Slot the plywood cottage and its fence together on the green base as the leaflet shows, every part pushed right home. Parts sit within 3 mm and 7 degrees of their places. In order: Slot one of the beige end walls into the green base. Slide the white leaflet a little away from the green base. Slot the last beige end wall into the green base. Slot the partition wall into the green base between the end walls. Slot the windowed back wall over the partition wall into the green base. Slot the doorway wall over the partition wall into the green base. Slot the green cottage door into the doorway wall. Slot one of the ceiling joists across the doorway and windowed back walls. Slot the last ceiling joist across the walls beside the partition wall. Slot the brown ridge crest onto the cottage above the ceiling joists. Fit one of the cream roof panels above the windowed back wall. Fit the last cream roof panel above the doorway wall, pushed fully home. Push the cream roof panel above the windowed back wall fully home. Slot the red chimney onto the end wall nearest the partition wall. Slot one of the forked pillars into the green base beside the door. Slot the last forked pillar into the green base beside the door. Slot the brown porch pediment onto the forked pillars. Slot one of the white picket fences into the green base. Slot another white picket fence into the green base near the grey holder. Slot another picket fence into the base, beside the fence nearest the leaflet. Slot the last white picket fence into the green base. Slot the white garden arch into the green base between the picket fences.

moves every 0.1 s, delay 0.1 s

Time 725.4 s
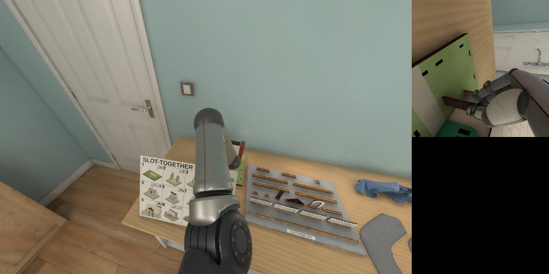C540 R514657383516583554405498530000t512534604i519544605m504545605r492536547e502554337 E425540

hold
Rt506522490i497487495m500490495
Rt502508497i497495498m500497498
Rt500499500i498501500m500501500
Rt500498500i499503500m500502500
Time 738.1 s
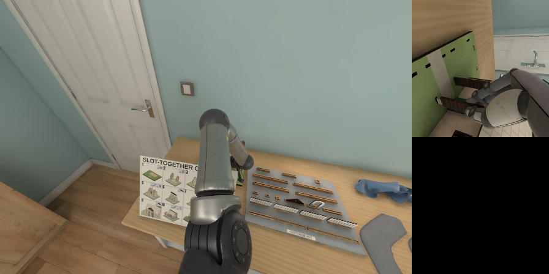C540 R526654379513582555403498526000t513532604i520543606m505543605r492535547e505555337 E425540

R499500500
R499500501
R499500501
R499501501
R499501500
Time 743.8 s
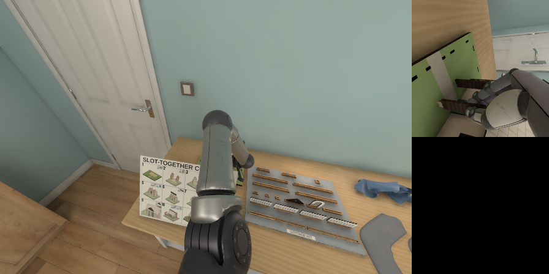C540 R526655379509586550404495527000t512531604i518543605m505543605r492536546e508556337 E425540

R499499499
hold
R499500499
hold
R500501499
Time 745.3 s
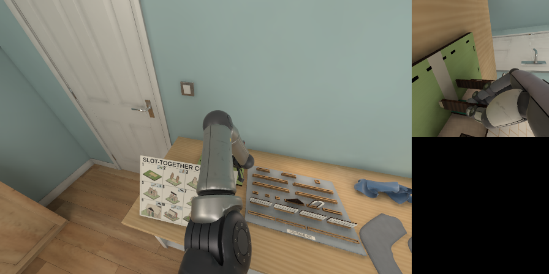C540 R526656380509586551404495527000t512532604i520543606m504543605r492536547e508556337 E425540

R500507500
R500507500
R500507499
R500507499499500500500
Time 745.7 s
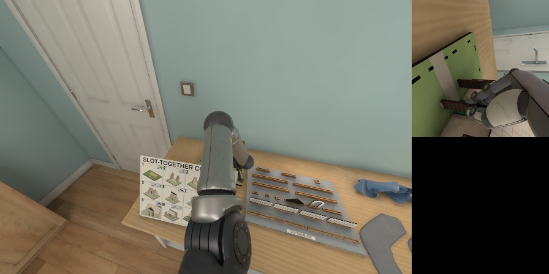C540 R526657380509586551404494527000t512532604i521542605m505543605r492536547e509557338 E425540

R500507499
R500500500500500500500t507528486i494485492r500500499
hold
hold
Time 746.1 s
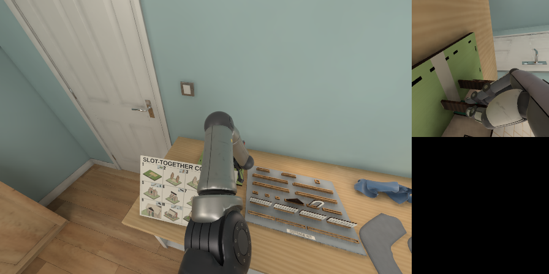C540 R526657380509586551404494526000t512532604i521542605m505543605r492536547e509557338 E425540

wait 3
R500501499499500500500
R500502499
hold
hold
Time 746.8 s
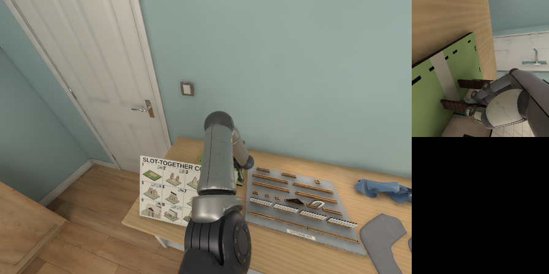C540 R526657379509586550404494526000t512532604i521542605m505543605r492536546e509557337 E425540

R499499500500500500500
Rt507528485i494484491
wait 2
Rt506525488i495486493m499488492
R500500499t503512496i498493497m500494497
R500501499t500499500i500501500m500501500
R500502499t500498500i500502500m500502500
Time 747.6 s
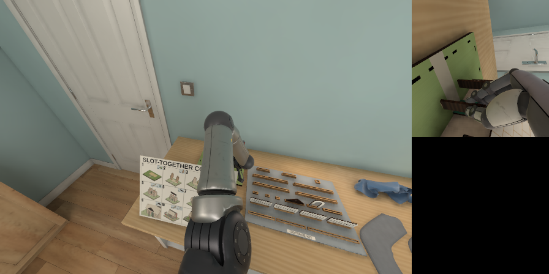C540 R525657379509586551404494526000t513532604i521542605m505543605r492536546e509557337 E425540

Rt500497500i500503500m499503500
Rt500497500i500504500m500504500
Rt500492500i500511500m500509500r500499503
Rt500495500i500509500r500499504
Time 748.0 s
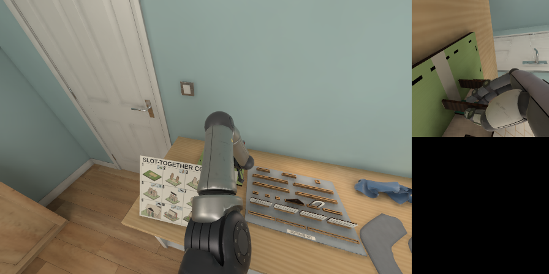C540 R526658379509586550404494526005t512528604i521545605m505546605r492536546e509557337 E425540

Ri499507500r500499504
Rr500499505
Rm500501500r500499504
Rr500499504
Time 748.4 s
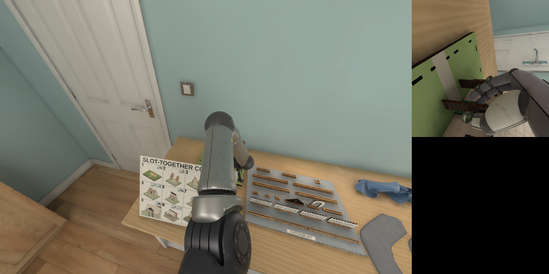C540 R526658379509586550404494526018t512524604i520554605m505554605r492535551e510557337 E425540

R500499499
hold
hold
Rr500500501
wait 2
R499492499
R499484499
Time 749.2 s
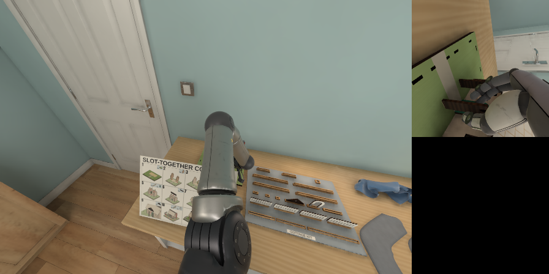C540 R526658379509586550404494526019t512523604i520555605m505555605r492534556e510557337 E425540

R499474499
R499468499
R500462499e481479493
R501460497e480479492
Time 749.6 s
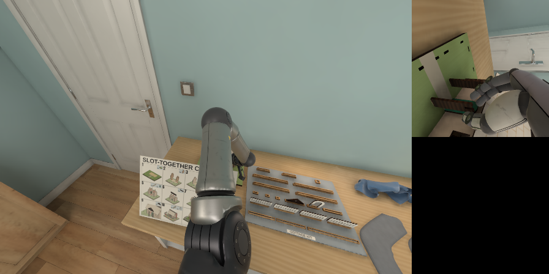C540 R526650379509586550404494526019t512523604i520555605m505555605r492534556e506553336 E425540

R508465491499502500500e484483493
R515473485498505500500e491487495
R519483483496511501500t500505499i500498499m500498499r500500499e495491496
R517490484495515501500t500502500i500498500m500499500r500499500e496493497
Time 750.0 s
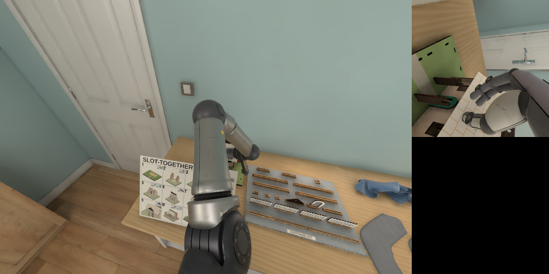C540 R528639377510586549404495529019t512523604i520555605m505555605r492534556e501546333 E425540

R511495489496512501500t501505499m500498499r500500499
Rt501508498i499496499m500496499r500500498
Rt500499500i500501500m500501500r500501500
R500499499500501500500i500501500m500501501r500500501
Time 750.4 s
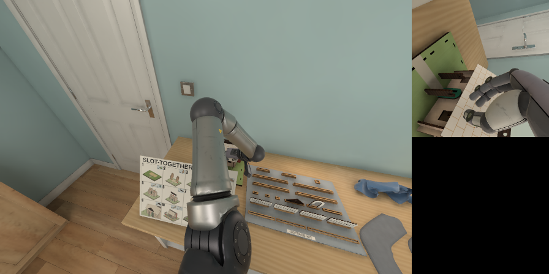C540 R533636373515589544409495541011t513528604i520552605m505552604r492534555e500544333 E425540

hold
hold
B497500500
B487501500
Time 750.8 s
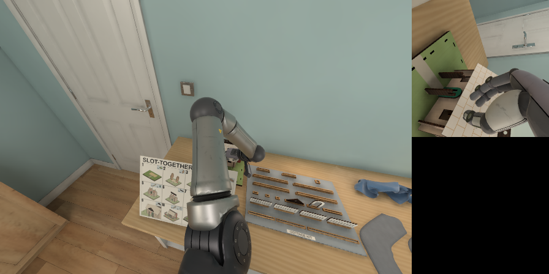C540 R533636373515589543410495542015t513526604i520553605m505553605r492534556e500544332 E425540

B474502500
B461503500
B450504500
B443504500
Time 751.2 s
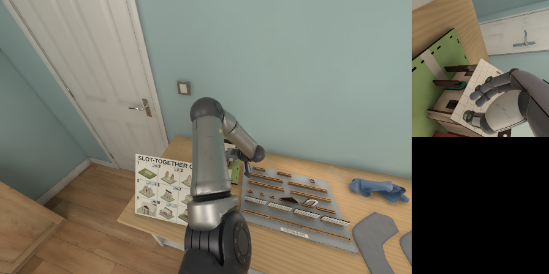C540 R534636372516589543410495542015t513525604i520553605m505553605r492534556e501544332 E426540

B439505500
B438505500
B441505500
B447504500
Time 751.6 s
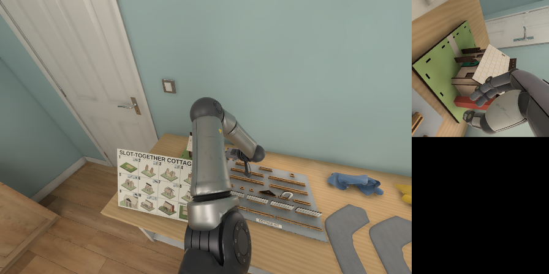C540 R533636372515589543410495542015t513525604i520553605m505553605r492534556e500544332 E425540

B455503500
R497500500 B466502500
B479502500
hold
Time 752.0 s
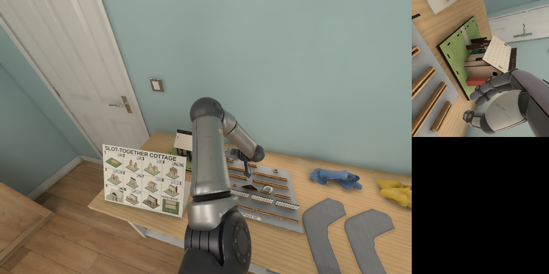C540 R532636373515589543409495542015t513525604i520553605m505553605r492534556e498544333 E425540

hold
hold
hold
hold
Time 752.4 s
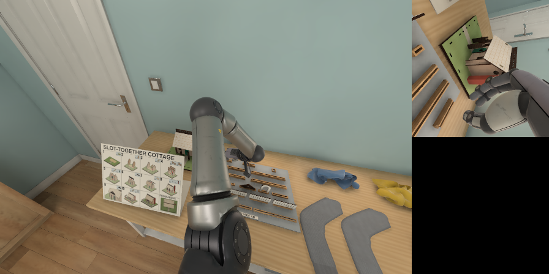C540 R533636373516589543409495542015t513525604i520553605m505553605r492534556e500544332 E425540

hold
hold
hold
R503499496499505500500
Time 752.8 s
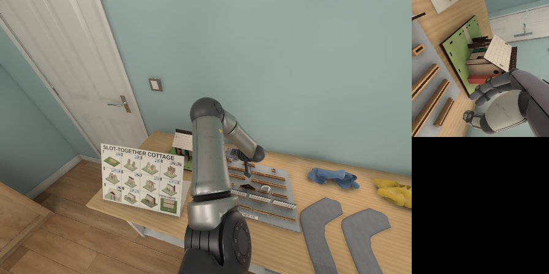C540 R533636372515589543410495542015t513525604i520553605m505553605r492534556e500544333 E425540

R507499493497510501500
R511498489495516502500
R513498487494519503500
R514499486494521504500
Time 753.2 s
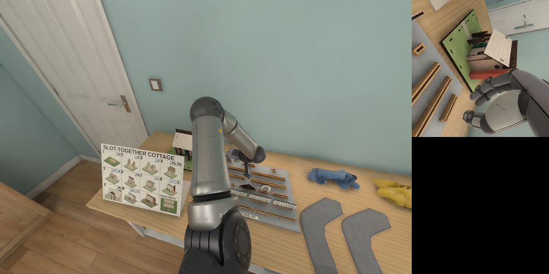C540 R535636371518590539414495551015t513525604i520553605m505553605r492534556e499543332 E425540

R514500486494521504500e498498499
R514500487494521505500e498500500
R514500487494521505500
R513500488495522505500
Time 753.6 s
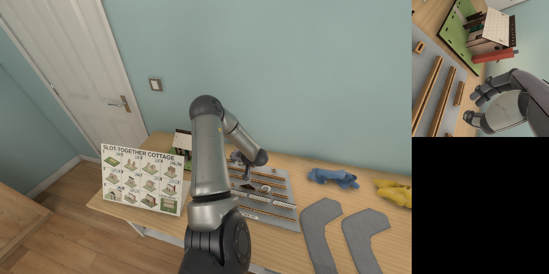C540 R541637366522594527430496571015t513525604i520553605m505553605r492534556e499542331 E425540

R513501487495522505500
R513502487496522505500
R513503487496521506500
R513504488496521506500e504502501
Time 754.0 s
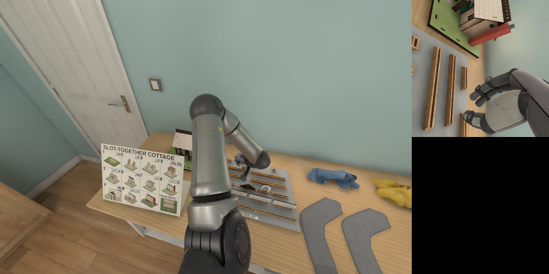C540 R545637361522596516450497587015t513525604i520553605m505553605r492534556e500541331 E425540

R513504488497521507500e504503502
R513505488497522507500e504503502
R512506488498522507500
R512508488498522507500
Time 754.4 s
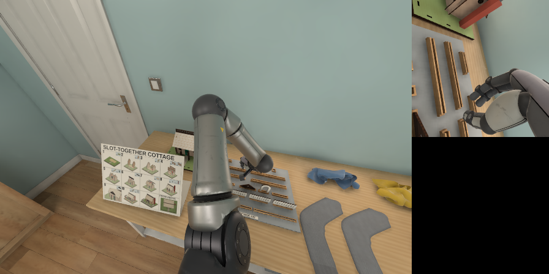C540 R550639357516598507474498597015t513525604i520553605m505553605r492534556e502542331 E425540

R511509489498522507500
R511512490499521507500
R509515490499521507500e511510504
R508520491500520506500e511513506
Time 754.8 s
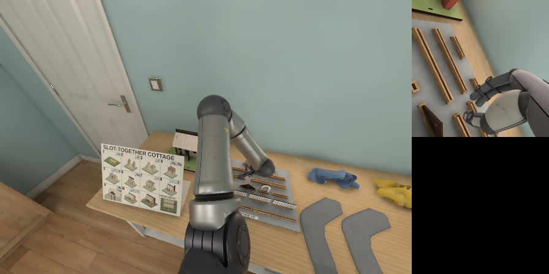C540 R554642353509600501500499600015t513525604i520553605m505553605r492534556e505543332 E425540

R506522493500518506500
R504522495500514504500
R502518497500509503500
R500511498
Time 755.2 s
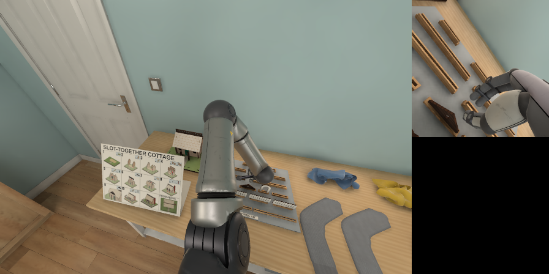C540 R556650351501600500522500598015t513525604i520553605m505553605r492534556e509547334 E425540

R499505499501502501500
R499501499
hold
hold
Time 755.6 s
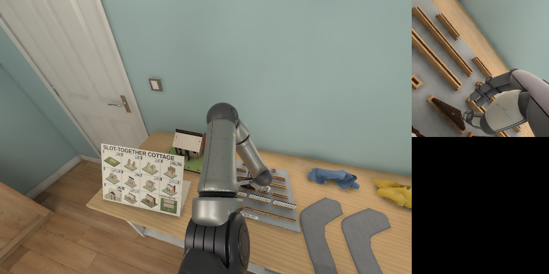C540 R557653351500600500526500596015t513525604i520553605m505553605r492534556e511549334 E425540

R499506499500500499500
R499513498
R499520498
R499521498t500503500i500497500m500496500
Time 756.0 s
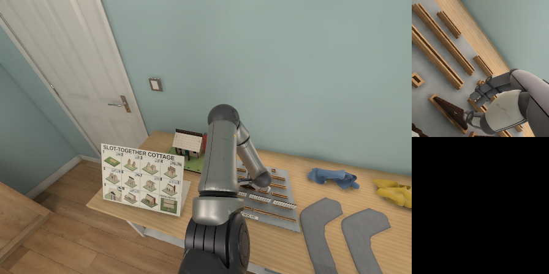C540 R557656351500600500526500596015t513525604i520553605m505553605r492534556e512550335 E425540

R499518499t500504500i500496500m500495500
R499514499i500496500m500495500
Rt500503500i500496500m500495500
Rt500503500i500496500m500495500
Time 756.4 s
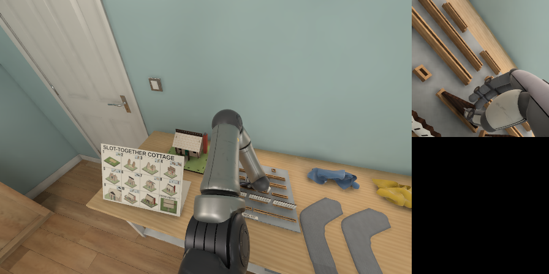C540 R556662350500600500526500596008t513529604i520549605m505549605r492534556e515555336 E425540

Ri500495500m500495500
Rt500503501i500495500m500495500
Rt500499500i500495500m500499499
Rt500505498i500499499m500498498r500500499
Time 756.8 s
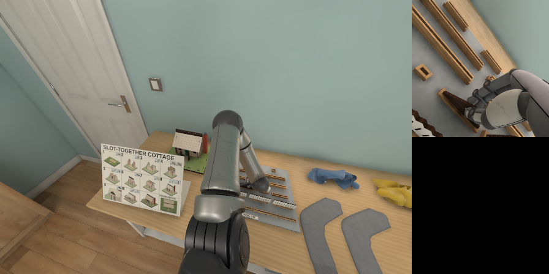C540 R556662350500600500526500596002t513530605i520545606m505544606r492534556e515556336 E425540

Rt501511496i499498498m499496497r500500497
Rt502515494i499496497m499494497
hold
Ri499494498m500493497r500500498
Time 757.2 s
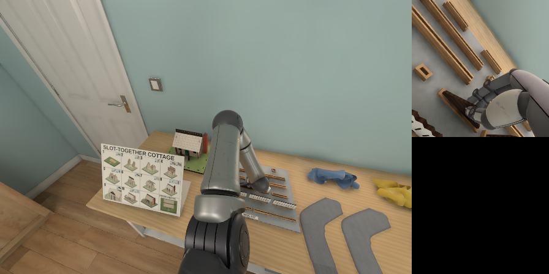C540 R556662350500600500526500596000t513532604i520545605m505544605r492534553e515556336 E425540

R499496499t501511496r500500498
R499491499r500500498e493497500
R499484499r500500498
R499477500
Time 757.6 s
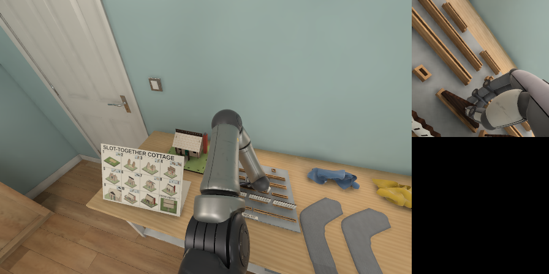C540 R556661350500600500527500596000t513532604i520544605m506544605r492534551e515555336 E425540

R499471500t501512496r500500498
R500465501
R499460504e483473490
R499457508500501500500r500501498e480471488
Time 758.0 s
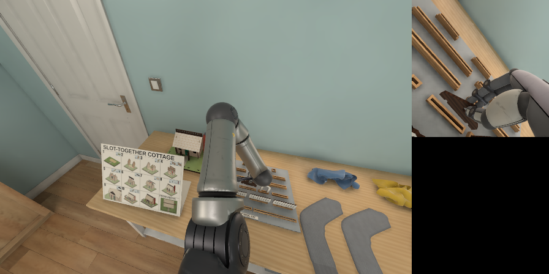C540 R557651351500600500527500596000t513532604i520544605m506544605r492534549e510549334 E425540

R499458512e481473487
R499462517e485476487
R500470520e490482490
R500480522r500501500e494489493
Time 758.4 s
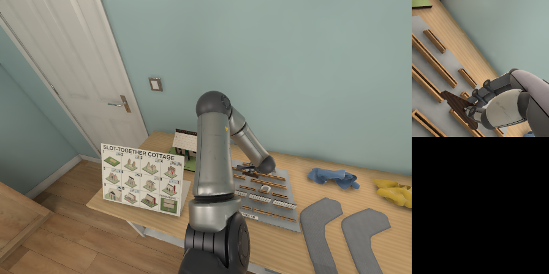C540 R557637355500600500527500596000t513532604i520544605m506544605r492535547e504539330 E425540

R500488519
hold
hold
hold
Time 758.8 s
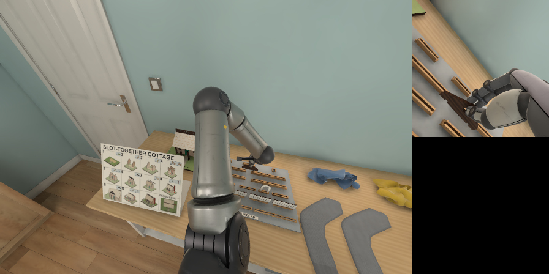C540 R557633361500600500527500596000t513532604i520544605m506544605r492536547e502536328 E425540

hold
B501500500
B505499500
B514498500
Rt502513495 B524497500
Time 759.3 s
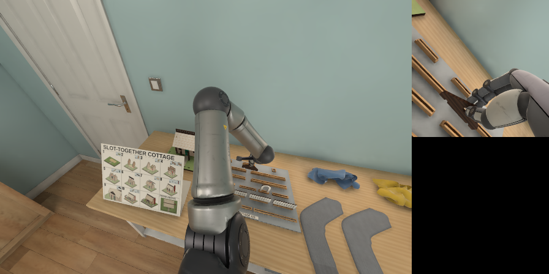C540 R556633361500600500527500596000t513532604i520544605m506544605r492536547e502536328 E425540

R496499501 B534497500
B542496500
B550494499
B556493499
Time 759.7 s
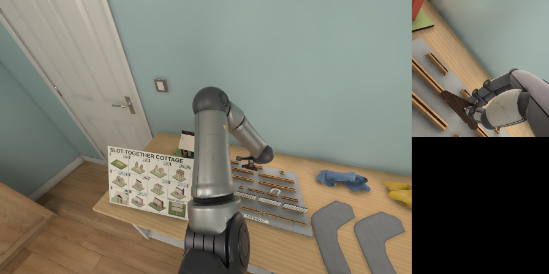C540 R556633362500600500527500596000t513532604i520544605m506544605r492536547e502536328 E425540

B561493500
B565493500
B567492500
B568492499
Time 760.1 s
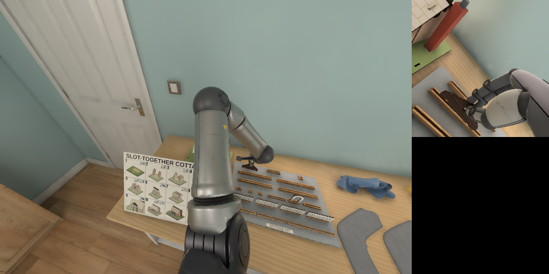C540 R556633361500600500527500596000t513532604i520544605m506544605r492536547e502536328 E425540

B567493499
B564493500
B560493500
B555494500
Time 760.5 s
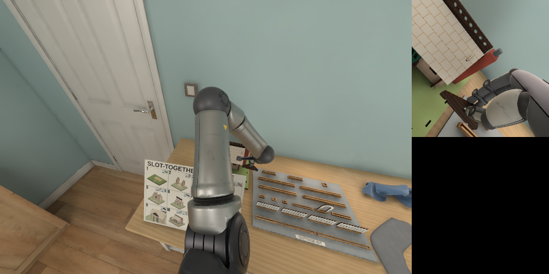C540 R557633361500600500527500596000t513532604i520544605m506544605r492536547e503536328 E425540

B549495500
B541495500
B532496499
B523497499
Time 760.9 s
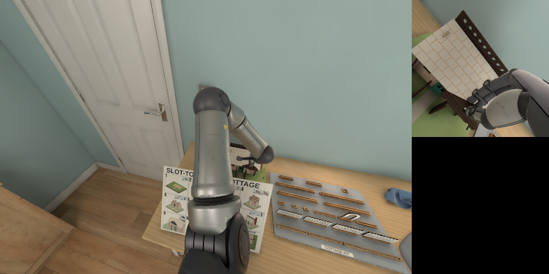C540 R557633361501600500527500596000t513532604i520544605m506544605r492536547e504536328 E425540

B513499500
hold
hold
hold
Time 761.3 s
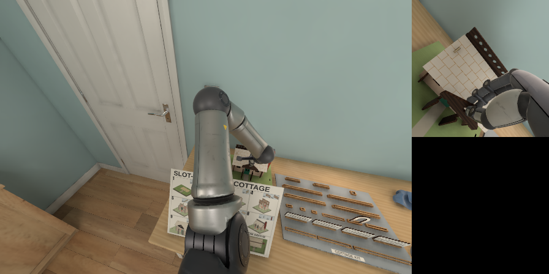C540 R557633361501600500527500596000t513532604i520544605m506544605r492536547e503536328 E425540

hold
hold
hold
hold
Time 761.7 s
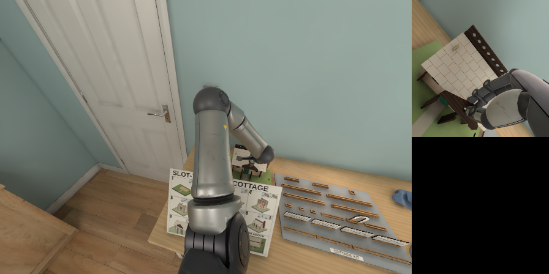C540 R557633361500600500527500596000t513532604i520544605m506544605r492536547e502536328 E425540

hold
R499502503501499499500
R499505508502499498500
R499511509502499498500
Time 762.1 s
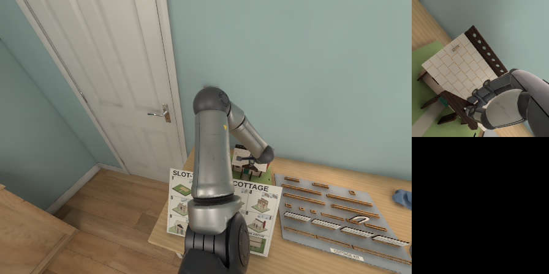C540 R557633362501600500527500596000t513532604i520544605m506544605r492536547e503536328 E425540

R499514507502499497500
R499516504502498498500
R499513502
R499509500
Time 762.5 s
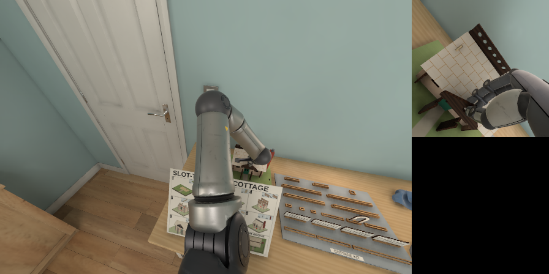C540 R557637365503600502525497597000t513532604i520544605m506544605r492536547e504539330 E425540

hold
hold
hold
hold
R499501499501500499500
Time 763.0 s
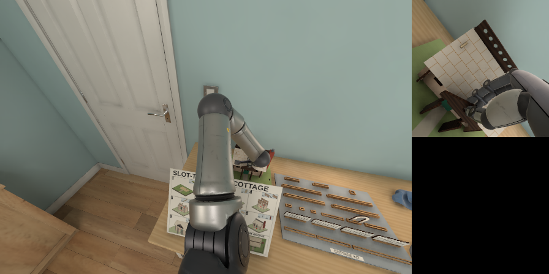C540 R557640365504600503525496597000t513532604i520544605m506544605r492536547e505541331 E425540

R498502499502500499500
R497504499
R497504499
R498504499
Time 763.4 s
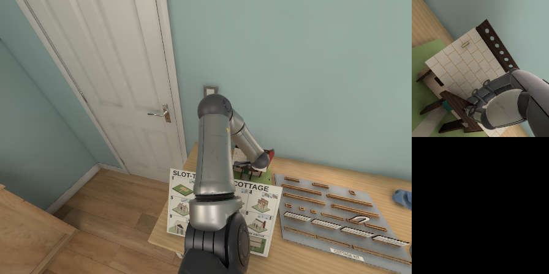C540 R556641365504600505525494597000t513532604i520544605m506544605r492536547e505541331 E425540

R499504499
R500504499
R500503499
R499503499
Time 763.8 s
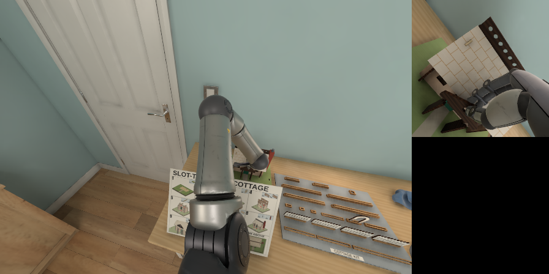C540 R556643365504600505525494597000t513532604i520544605m506544605r492536547e506542332 E425540

R499503499
R499503500e499504502
R499503500e499504502
R499503500e499505502
